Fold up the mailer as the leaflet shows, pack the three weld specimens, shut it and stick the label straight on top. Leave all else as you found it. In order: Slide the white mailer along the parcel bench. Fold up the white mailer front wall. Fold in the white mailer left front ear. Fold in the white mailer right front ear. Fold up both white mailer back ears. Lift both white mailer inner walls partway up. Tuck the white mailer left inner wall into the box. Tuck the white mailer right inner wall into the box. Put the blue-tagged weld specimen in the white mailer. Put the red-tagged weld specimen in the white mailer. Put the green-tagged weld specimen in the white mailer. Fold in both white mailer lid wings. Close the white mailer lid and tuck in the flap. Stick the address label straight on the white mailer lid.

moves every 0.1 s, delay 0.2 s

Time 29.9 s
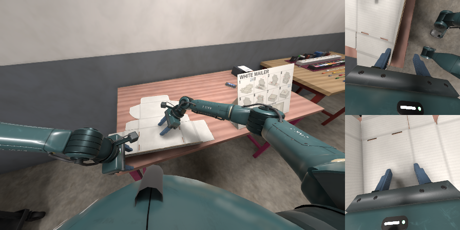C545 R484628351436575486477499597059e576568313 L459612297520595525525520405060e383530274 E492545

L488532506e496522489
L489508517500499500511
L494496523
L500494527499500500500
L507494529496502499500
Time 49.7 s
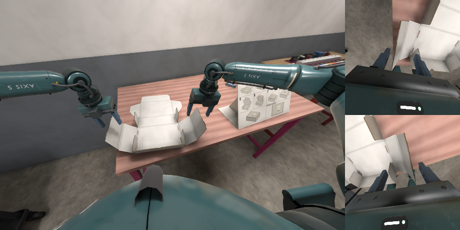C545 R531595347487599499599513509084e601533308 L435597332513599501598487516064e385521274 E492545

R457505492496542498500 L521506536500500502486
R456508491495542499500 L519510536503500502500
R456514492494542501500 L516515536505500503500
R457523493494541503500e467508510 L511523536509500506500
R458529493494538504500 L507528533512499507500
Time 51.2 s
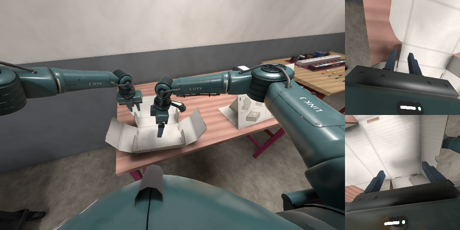C545 R484608339480598497515500401100e566539321 L450609368497598521599499516030e414529298 E492545

R498548501 L497522501500500500497
R499542501 L499520501
R500533500 L500516500500500501497
R500523500 L500512500
R501513499 L500507500500500500497
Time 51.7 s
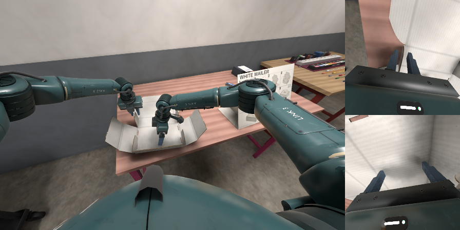C545 R483628340480598497515500401100e563549320 L448619369497598521599500516021e414534299 E492545

hold
R501513499 L500501501500500500497
L500500501
L499501501500500500497
L499501502
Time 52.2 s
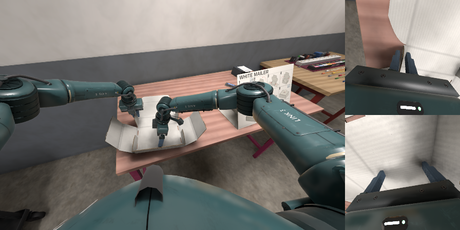C545 R483629340480598497515500401100e562551320 L448621369497598521599500516015e415536300 E492545

L500501501499500500497
L500501501
L500501501500500500497
hold
hold
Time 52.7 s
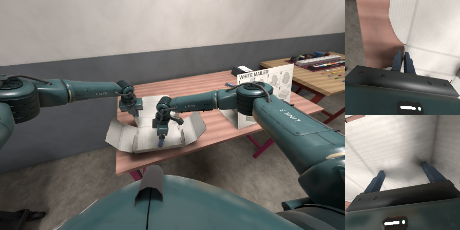C545 R483629340480598497515500401100e562551320 L448621369496598521599500516005e415536300 E492545

L498501501500500500497
L499498499503500501500
L501495495506500502500e494483496
L501492491509500502508e489479493
L501490487510500502500e484485491
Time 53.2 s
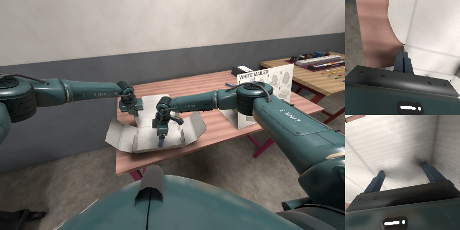C545 R483629340480598497515500401100e562551320 L449620368496597525599500516002e414535299 E492545

L502490483510500502500e481490489
L504490480510501501500e479496488
L506491478510501501500e481500489
L507494476509502501508e485502491
L509497475505502500500
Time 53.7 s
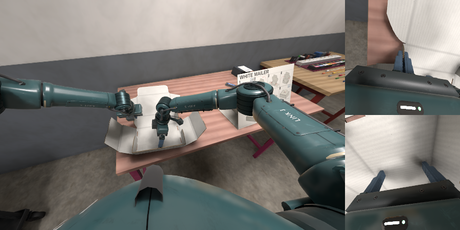C545 R483629339480598497518500402100e562551320 L449617362491588546598501518003e406529295 E492545

L508502475502502499500
L508508474498502499500
L508512473494502499500
L508516475492502498500
L507519478492502498500
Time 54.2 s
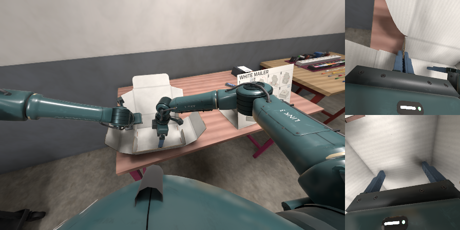C545 R483629339480598497518500402100e562551320 L450615352489580559598500518003e400531291 E492545

L506521480490502498500e501503501
L506522484487502498500e502501502
L505520487487502498500e504501503
R502510503 L504518490489502497500
R502494503 L503515493491502498500
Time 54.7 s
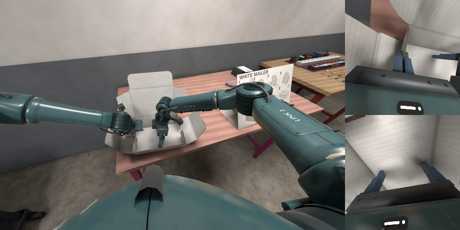C545 R483629340480598497518500402100e562552321 L452620342490587549598501518003e400533291 E492545

R502474503
R500453502
R503446501500501500510
R515453502500501497500
R531465503500500494500e520472498 Le501502501
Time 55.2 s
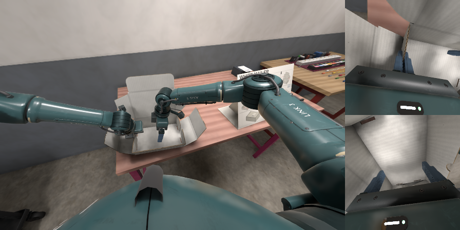C545 R484615340480598497516501401100e564545321 L453623340492590543599501517003e400532291 E492545

R545482504500500491500 L502507499498501499500
R554496505501500490500
R549508504500500491500
R538513503500500492500
R521510502
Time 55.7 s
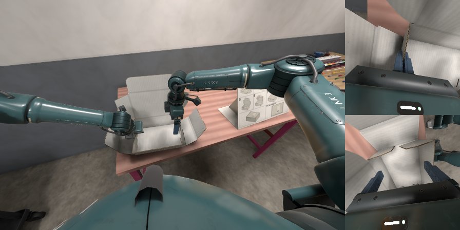C545 R505603341493600499515500401110e577534319 L453623340492590543598501517003e400533291 E492545

hold
hold
hold
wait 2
R499502502
hold
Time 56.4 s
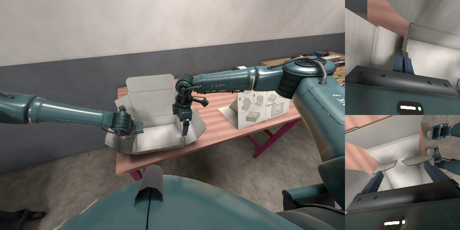C545 R513606342499600499515499401110e582534317 L453623340492590543598501517003e400533291 E492545

hold
hold
R499508502499498500500
R498515504499496499497
R498515504498498499500
R497509504498499500497
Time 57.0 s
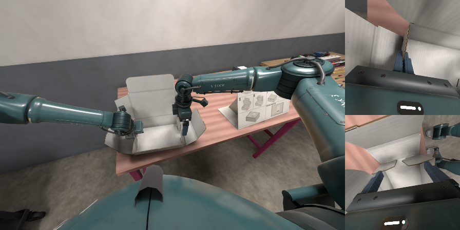C545 R512608342499600499517499401110e581535318 L453623340492590543598501517003e400533291 E492545

R498509503499500500500
R498510503500500500497
R499510502501500500500
R499512502501500500497
R499514502503500500500
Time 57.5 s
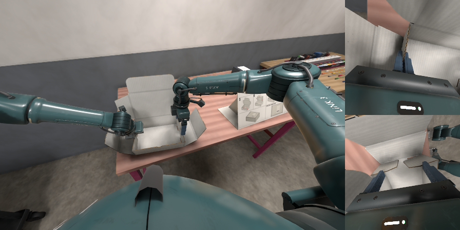C545 R511611345500600496519496402102e578537319 L453623340492590544598501517003e400533291 E492545

R500515502503500501497 L501506500498501499517
L501505500
R502514498500500500497 L501500501498501500500
L501495501
R502513497499500499497 L500489501
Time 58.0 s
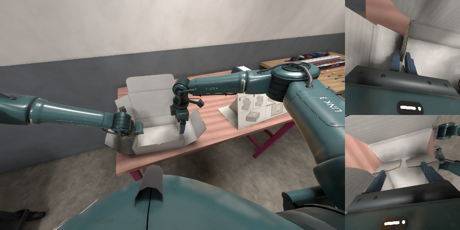C545 R510611346498600501519501402094e578537319 L453624340493590543599500517018e400534291 E492545

L500475501
R502512497499500500497 L499463501500500499505e491477490
L492457500501499496500e483474481
R502512497499500500497 L481457498501497493505e472478470
L464467495502497490500e460490456
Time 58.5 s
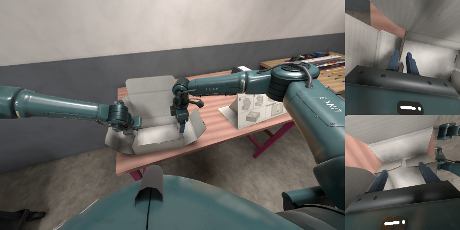C545 R510612346499600502519502402084e578537319 L453613340493591542599500516025e398527289 E492545

R502511497498500499497 L449479492502499487505e451503440
L443491490502500485500e451520430
R502510497499500499497 L444500490503500485505e461529431
L454515493503500485500
R501509497499500500497 L469526496503500486500
